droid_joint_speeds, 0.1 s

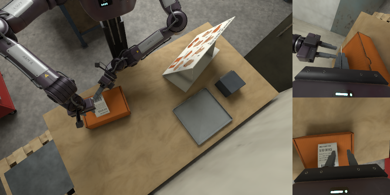R joints 104 48 -116 84 -76 11 127, 538 -319 1024, 0 0 -100, -4 -100 0, 36. L joints 69 7 -114 90 19 -26 1, 469 -262 1021, 48 -83 -27, -37 8 -93, 0. Torso joints 828. Base. Camera 815 -123 1786, -29 13 -95, 40 92 1

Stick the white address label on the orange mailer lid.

[-0.22, -0.30, 0.12, 0.00, 0.10, -0.10, 0.33, 0.67, -0.14, -0.06, -0.09, -0.08, 0.15, 0.00, -0.12, 1.00, 0.000, 0.000, 0.000, 0.00]
